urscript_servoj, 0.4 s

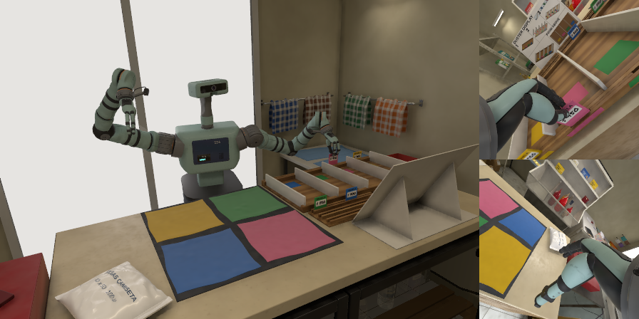R joints 106 84 -43 91 -139 136 163, 441 -332 348, 0 0 -100, 100 0 0, 81, tips 13 -10 103, 18 89 104, 3 90 105. L joints -23 56 74 113 114 -117 34, 234 615 79, 7 5 -100, -97 -24 -8, 1, tips 12 -32 104, 17 -45 105, 3 -46 105. Torso joints 264. Base. Camera 1677 -218 589, -93 21 -31, 24 97 -5
servoj([1.8568, 1.4743, -0.7502, 1.5966, -2.4243, 2.3671, 2.8466]) # right
rq_move(0) # right
set_thumb([0.013, -0.010, 0.103]) # right
set_index([0.018, 0.089, 0.104]) # right
set_middle([0.003, 0.090, 0.105]) # right
servoj([-0.4033, 0.9751, 1.2916, 1.9664, 1.9884, -2.0385, 0.5907]) # left
rq_move(253) # left
set_thumb([0.012, -0.032, 0.104]) # left
set_index([0.017, -0.045, 0.105]) # left
set_middle([0.003, -0.046, 0.105]) # left
set_torso([0.264])
set_base([0.000, 0.000, 0.0000])

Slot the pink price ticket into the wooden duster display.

servoj([-0.4062, 0.9684, 1.2912, 1.9834, 1.9771, -2.0364, 0.5959]) # left
rq_move(255) # left
set_thumb([0.014, -0.039, 0.102]) # left
set_index([0.017, -0.041, 0.104]) # left
set_middle([0.003, -0.045, 0.104]) # left
